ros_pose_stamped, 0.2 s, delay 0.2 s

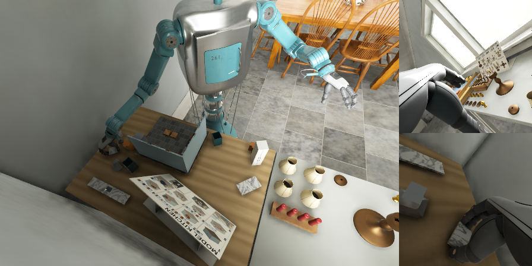R 202 -729 16, 0 0 -100, 1 -100 0, 44, tips 15 15 124, 24 74 125, 7 74 125. L 546 359 303, 52 5 -85, -85 -8 -52, 96, tips 15 12 123, 21 -106 124, 4 -106 125. Base. Camera 872 -366 917, -55 15 -82, 34 94 -6
right_pose: {position: {x: 0.2022, y: -0.7293, z: 0.0162}, orientation: {x: -1.000, y: -0.005, z: -0.002, w: 0.001}}
right_gripper: {position: 0.0442}
right_thumb: {thumb_x: 0.0153, thumb_y: 0.0150, thumb_z: 0.1244}
right_index: {index_x: 0.0236, index_y: 0.0741, index_z: 0.1253}
right_middle: {middle_x: 0.0068, middle_y: 0.0742, middle_z: 0.1252}
left_pose: {position: {x: 0.5459, y: 0.3591, z: 0.3026}, orientation: {x: -0.714, y: 0.646, z: -0.182, w: 0.201}}
left_gripper: {position: 0.0960}
left_thumb: {thumb_x: 0.0152, thumb_y: 0.0120, thumb_z: 0.1231}
left_index: {index_x: 0.0212, index_y: -0.1057, index_z: 0.1242}
left_middle: {middle_x: 0.0041, middle_y: -0.1062, middle_z: 0.1253}
base: {forward: 0.0000, left: 0.0000, turn_left: 0.000}

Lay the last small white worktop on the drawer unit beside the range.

right_pose: {position: {x: 0.2024, y: -0.7293, z: 0.0207}, orientation: {x: -1.000, y: -0.010, z: -0.002, w: 0.001}}
right_gripper: {position: 0.0296}
right_thumb: {thumb_x: 0.0161, thumb_y: 0.0277, thumb_z: 0.1226}
right_index: {index_x: 0.0226, index_y: 0.0664, index_z: 0.1242}
right_middle: {middle_x: 0.0066, middle_y: 0.0663, middle_z: 0.1231}
